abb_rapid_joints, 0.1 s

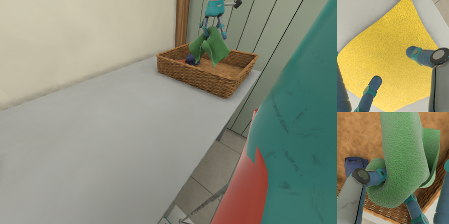R joints 57 85 -71 56 91 -74 -79, 429 -723 231, 1 -22 -98, 43 88 -19, 19, tips 0 -13 123, 93 0 111, 0 19 124, -93 0 111. L joints 26 66 -56 134 54 -85 72, 265 295 88, 0 2 -100, -100 -4 0, 50, tips 0 32 123, 96 0 108, 0 -32 123, -96 0 108. Torso joints 531. Base. Head -49 43. Camera 131 -62 350, 48 -55 -68, -75 -66 0
T_ROB_R: MoveAbsJ [57.2,84.9,-70.6,56.2,91.1,-74.5,-78.7], vmax, fine, tool0;
T_ROB_R: g_MoveTo 18.9;
T_ROB_R: Set_thumb [0.0,-13.2,123.5];
T_ROB_R: Set_index [93.5,0.0,111.0];
T_ROB_R: Set_middle [0.0,19.1,124.1];
T_ROB_R: Set_ring [-93.4,0.0,111.1];
T_ROB_L: MoveAbsJ [25.6,66.3,-56.4,134.1,53.9,-84.7,71.5], vmax, fine, tool0;
T_ROB_L: g_MoveTo 50.2;
T_ROB_L: Set_thumb [0.0,31.9,123.3];
T_ROB_L: Set_index [96.4,0.0,108.5];
T_ROB_L: Set_middle [0.0,-31.7,123.3];
T_ROB_L: Set_ring [-96.0,0.0,108.3];
Set_torso [530.6];
Set_base [0.0,0.0,0.0];
Set_head [-48.8,43.0];

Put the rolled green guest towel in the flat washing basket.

T_ROB_R: MoveAbsJ [57.1,84.7,-70.5,55.9,91.1,-74.3,-78.8], vmax, fine, tool0;
T_ROB_R: g_MoveTo 3.7;
T_ROB_R: Set_thumb [0.0,-10.7,122.3];
T_ROB_R: Set_index [95.1,0.0,109.5];
T_ROB_R: Set_middle [0.0,15.9,122.8];
T_ROB_R: Set_ring [-94.5,0.0,110.0];
T_ROB_L: g_MoveTo 49.8;
T_ROB_L: Set_thumb [0.0,31.1,123.2];
T_ROB_L: Set_index [95.9,0.0,108.7];
T_ROB_L: Set_middle [0.0,-31.8,123.2];
T_ROB_L: Set_ring [-96.0,0.0,108.2];
